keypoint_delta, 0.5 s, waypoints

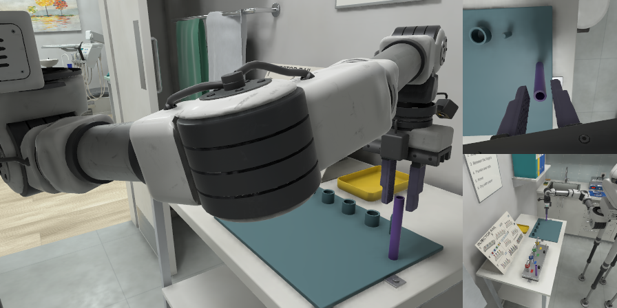R 251 262 522, 0 100 -1, 65 0 -76, 28. Base. Camera 370, -1 32 95, 100 5 0

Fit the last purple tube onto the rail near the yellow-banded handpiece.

R500546500 B500500500
